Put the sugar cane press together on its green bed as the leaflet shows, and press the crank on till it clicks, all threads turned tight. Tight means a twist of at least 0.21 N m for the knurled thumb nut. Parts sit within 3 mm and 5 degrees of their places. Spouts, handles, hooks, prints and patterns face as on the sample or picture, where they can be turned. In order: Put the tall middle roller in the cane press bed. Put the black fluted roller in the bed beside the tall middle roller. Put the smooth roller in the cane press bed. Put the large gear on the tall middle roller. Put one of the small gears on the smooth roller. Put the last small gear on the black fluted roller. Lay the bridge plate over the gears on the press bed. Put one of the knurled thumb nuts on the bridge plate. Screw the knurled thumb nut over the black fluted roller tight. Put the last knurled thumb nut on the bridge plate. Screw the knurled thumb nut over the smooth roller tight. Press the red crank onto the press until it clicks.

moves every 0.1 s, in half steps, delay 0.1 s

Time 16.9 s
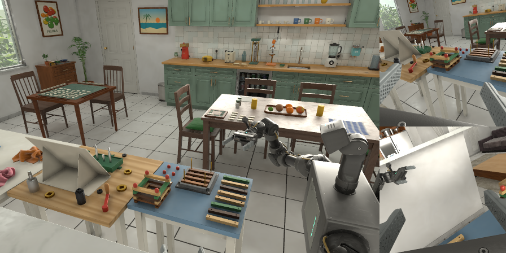C524 R550647522430507429430513570110e631695579 L492658385472507596590538524110e558689291

hold
R500498500 L500498500
R500492500e500492500 L500492500e500492500
R500482500e500484500 L500484500e500482500
R500474500e502474499 L500474500e500474500
R502466499e500466500 L502466499e500466500
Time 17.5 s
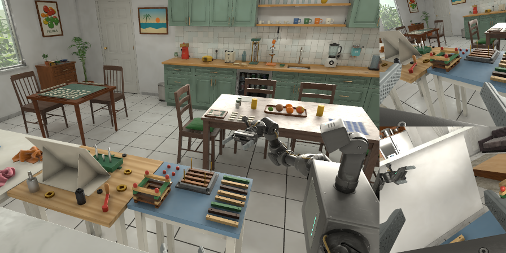C524 R550645522430507429430513570110e630692579 L492656385472507596590538524110e558686291

R500460500e500460500 L500458500e500460500
R500450500e498452501 L500450500e498452501
R500444500e496444501 L500444500e497446499
R502446499e499446503 L500446500e497448499
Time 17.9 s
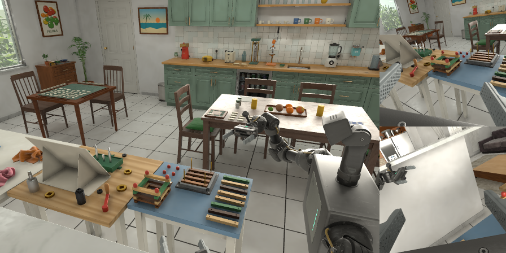C524 R550636522430507429430513570110e630683580 L492647385472507596590538524110e557678291

R501502502e500502500 L498496501
L500498506
hold
hold
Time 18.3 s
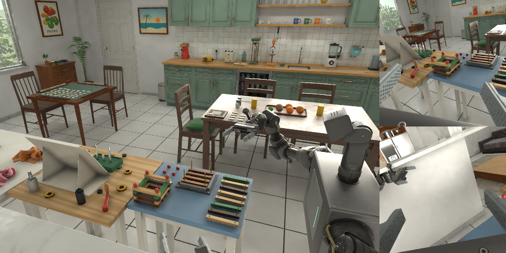C524 R550635522430507429430513570110e630683580 L492647385472507596590537524110e557678291

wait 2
B500500498
B500500492
B500500484
B500500477
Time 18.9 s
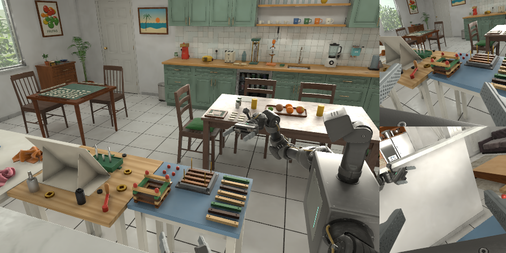C524 R551635523429507429431513571110e633683580 L492647387473507596590537523110e554678293

B500500471
B500500464
R501500504 L501500504 B500500457
R501500502 L501500502 B500500500
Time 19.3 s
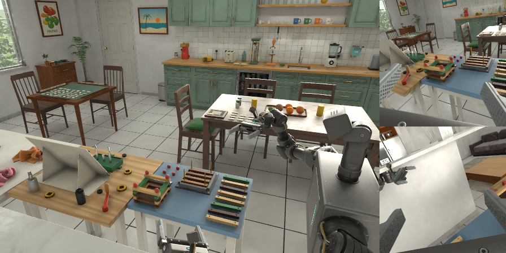C524 R559635530424507435437513576110e644683580 L489647400481507598591537515110e545678300

hold
hold
L502498499
hold
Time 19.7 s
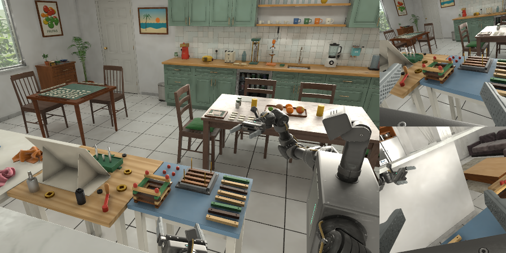C524 R559635530424507435436513576110e644683580 L489647399480507598591537516110e546678300

hold
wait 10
R501506502 L501504502
R501520502e500520500 L501518502e500518500
R502534499e498534501 L503534501e500536500
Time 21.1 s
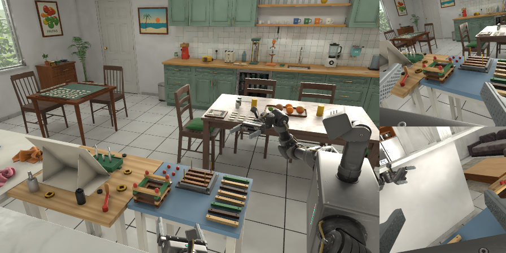C524 R559637530424507435436513576110e644684580 L489648399480507598591538516110e546679300

R499540498e498540501 L500542500e498544501
R497530499e498530501 L499532498e498532501
R500514500
hold
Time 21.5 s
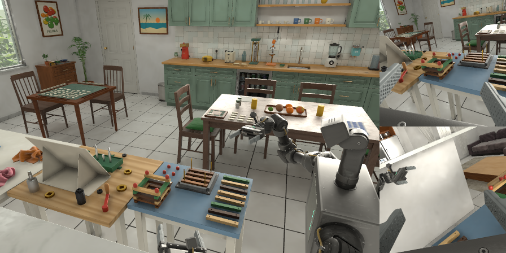C524 R558643530424507435436513576110e644691580 L489655399480507598591537516110e546685300

hold
hold
hold
B500500499
B500500492
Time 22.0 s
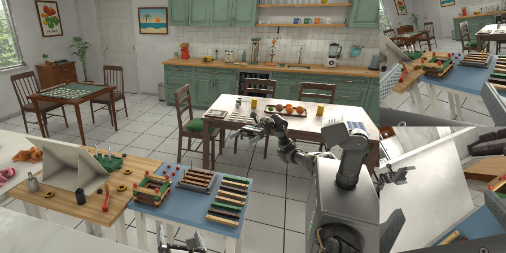C524 R559643530424507435436513576110e644690580 L489654399480507598591538516110e546685300

B500500480
R501500504 L499500503 B500500465
B500500453
R503500503 L500498506 B500500441
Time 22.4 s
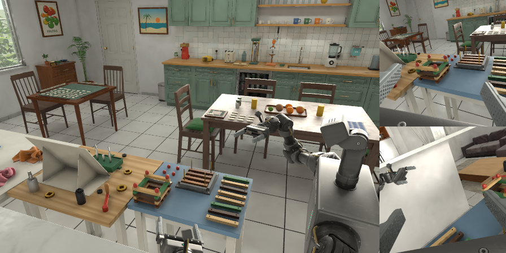C524 R568643537419507442443513581110e658690579 L487655413489507599592537508110e535685309

B500500433
R503500501 B500500427
R503500501 B500500424
B500500422
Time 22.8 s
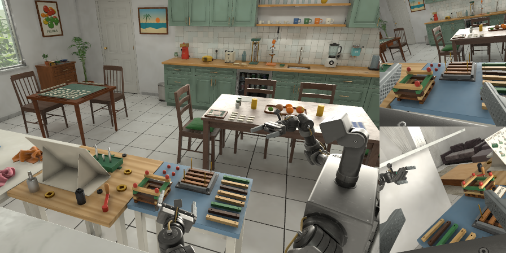C524 R594643550409507460461513591110e690691573 L488654446510507599592537488110e513685334

B500500424
B500500428
B500500435
B500500445
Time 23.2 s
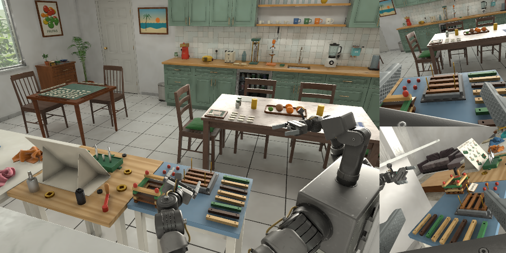C524 R622643557402507480481513597110e720691559 L497654478531507595587538469110e497685363

B500500456
R497500499 B500500469
L499500496 B500500483
hold
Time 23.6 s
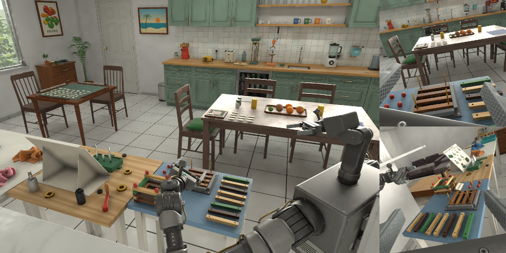C524 R635643559401507490491513599110e733691551 L503654492540507591584538460110e491685378

R496498500 L496500495
hold
L500500500
hold
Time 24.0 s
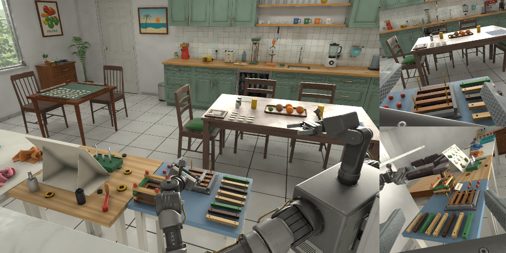C524 R634643559401507490491513599110e733690551 L502654491540507591584538461110e491685378

hold
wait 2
R500496500 L500496500
R500490500e500490500 L500488500e500490500
R500480500e500480500 L500480500e500480500
